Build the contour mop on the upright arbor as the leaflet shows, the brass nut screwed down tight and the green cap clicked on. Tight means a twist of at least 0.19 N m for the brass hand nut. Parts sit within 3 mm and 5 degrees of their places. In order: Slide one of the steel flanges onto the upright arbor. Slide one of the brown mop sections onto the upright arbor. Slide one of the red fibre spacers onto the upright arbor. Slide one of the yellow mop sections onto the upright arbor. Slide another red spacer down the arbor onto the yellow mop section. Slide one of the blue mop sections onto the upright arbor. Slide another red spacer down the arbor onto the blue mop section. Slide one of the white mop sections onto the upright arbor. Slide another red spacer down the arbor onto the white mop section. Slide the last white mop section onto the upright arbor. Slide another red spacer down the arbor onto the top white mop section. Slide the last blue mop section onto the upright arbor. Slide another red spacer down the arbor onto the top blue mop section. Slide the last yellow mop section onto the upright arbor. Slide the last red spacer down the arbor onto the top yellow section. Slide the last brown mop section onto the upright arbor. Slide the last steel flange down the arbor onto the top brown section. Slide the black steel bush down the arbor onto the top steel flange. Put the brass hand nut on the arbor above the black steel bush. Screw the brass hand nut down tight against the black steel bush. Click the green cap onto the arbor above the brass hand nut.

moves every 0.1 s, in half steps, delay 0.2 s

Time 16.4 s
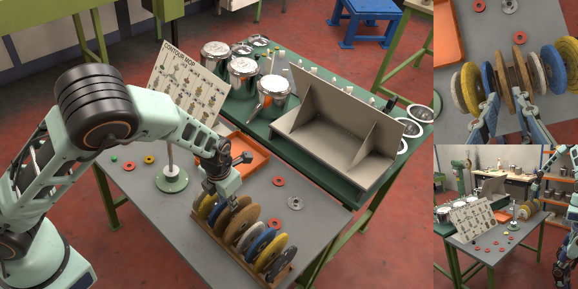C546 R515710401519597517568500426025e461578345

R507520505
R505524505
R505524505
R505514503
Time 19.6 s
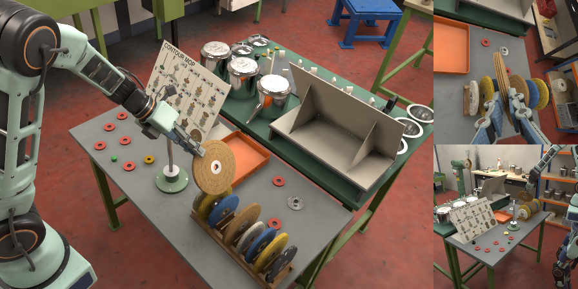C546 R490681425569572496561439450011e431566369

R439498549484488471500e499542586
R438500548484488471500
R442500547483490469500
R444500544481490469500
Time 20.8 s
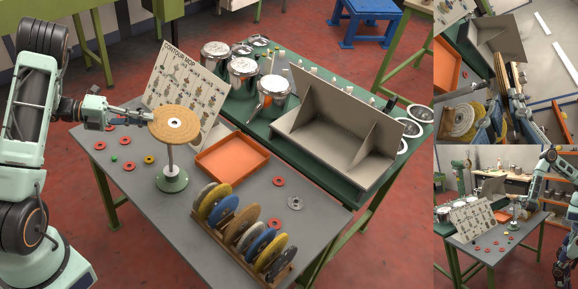C546 R452681456599511500511401493011e412599419

R491508506496496493500
hold
hold
hold
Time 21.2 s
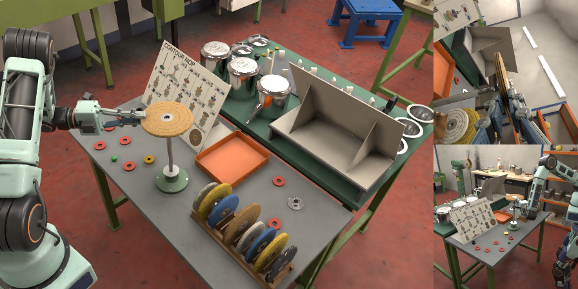C546 R447683459600500504500400500011e402606424

R501508504e495506503
R501516506e485512505
R501522504e481514506
R500524500e481516506
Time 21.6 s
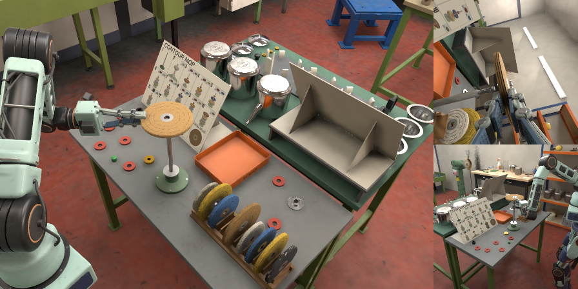C546 R447684459600500504500400500011e402607424

R502532500e473520508
R500542500e468530511
R498552500e477540515
R500560498
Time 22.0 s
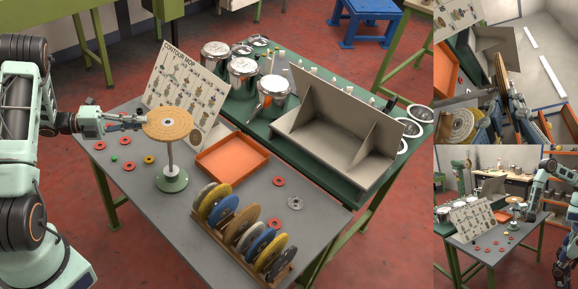C546 R447690460600500504500400500011e397611425

R502570500
R500584500
R502596500
R502600498
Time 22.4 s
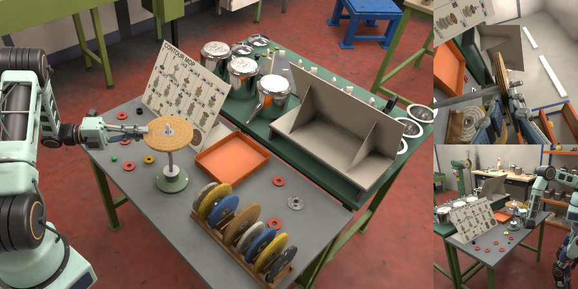C546 R447703460600499504499400500011e393622429

R502604500e497598513
R502600500e504592507
R502592498
R502576498
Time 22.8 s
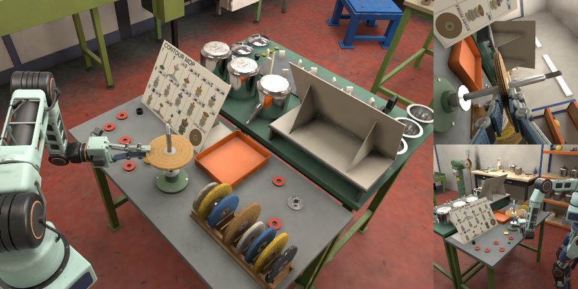C546 R447722460600499504499400500011e391642433

R502558500
R502536500
R502518498
hold
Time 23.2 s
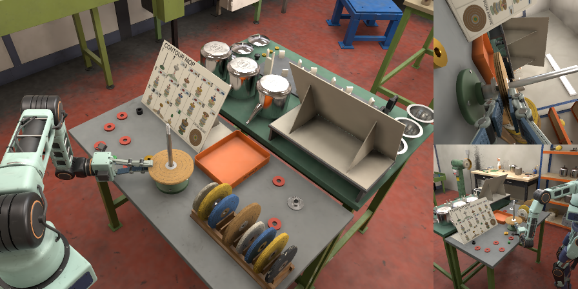C546 R447742460600499504499400500011e390659433

hold
hold
R502498500500502500515
R502498500500502500507
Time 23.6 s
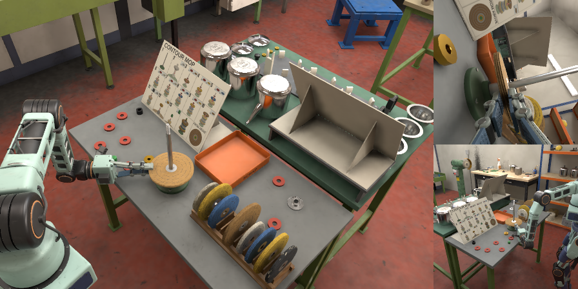C546 R447744460600500505500400500011e390661432

hold
hold
R488500500
R467500499
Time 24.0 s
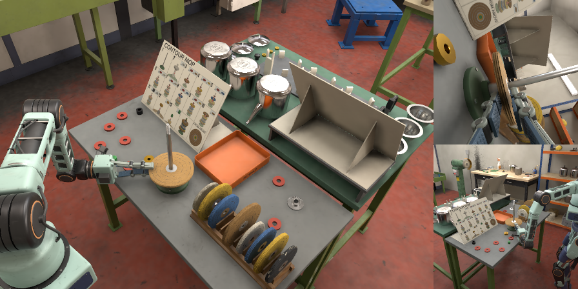C546 R447744460600500504500400500018e391661432

R455500499502500502500
R455500499505502505500
R465498501514506507540
R477496507523510514540
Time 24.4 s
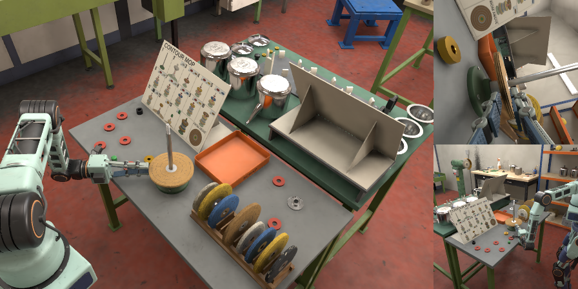C546 R443744460600500504500400500018e388661432

R486496511528512517540e520470506
R490496512528512519540e524466507
R493496514531512520500
R490496512531512520500
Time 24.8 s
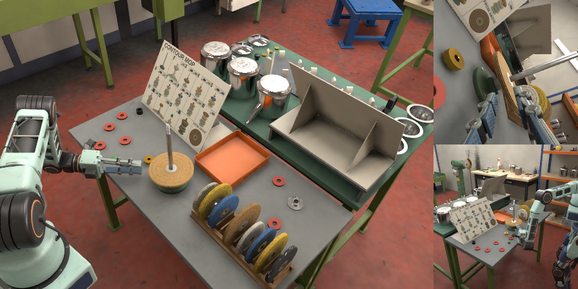C546 R436743461600510498509402484037e388657432

R490498512531514520500
R489500515531514520500
R491498514530512518500
R491498514530512518500
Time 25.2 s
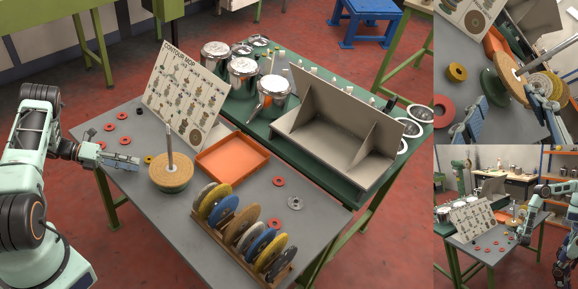C546 R434743464596526493521411460065e392648433

R491500514529512521500
R491500514531512520500
R489500515531512520500
R489500515529512521500
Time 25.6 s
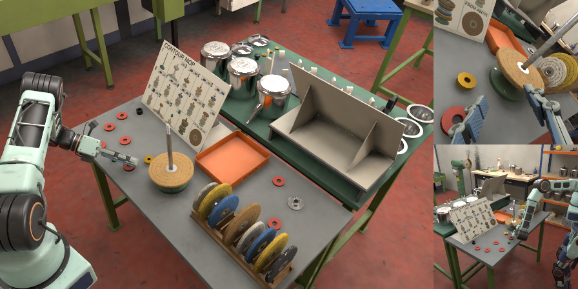C546 R431742467591541492528426439065e396640433

R491498514531514520500e530462496
R488500513530512518500e529464494
R489502515531512520500
R489502515529512521500
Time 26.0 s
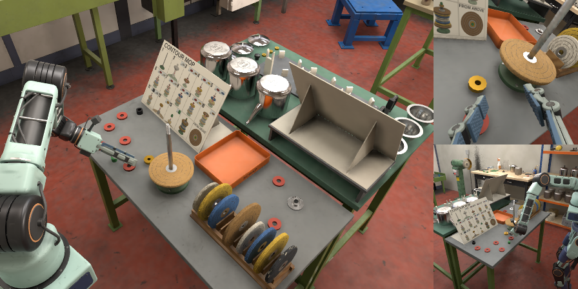C546 R430742470584554495531444423065e401632433

R489500517529512521500
R489500515531512520500
R490502512530512518500
R490504512528512519500
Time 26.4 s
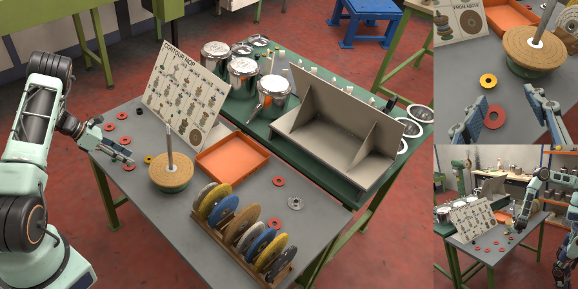C546 R427742473574567502529471409065e406624431

R494506509524510516500
R497506505517508513500
R498504500510504508500
R498502500
